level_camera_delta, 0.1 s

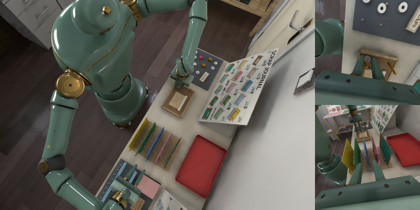R -83 778 -41, 46 50 73, 86 -5 -51, 30. L 122 879 409, 0 100 1, 86 1 -50, 24. Base. Camera 920, 0 95 31, 100 0 0

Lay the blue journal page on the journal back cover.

R513525531500499501500 L521488527500499500500 B500500500
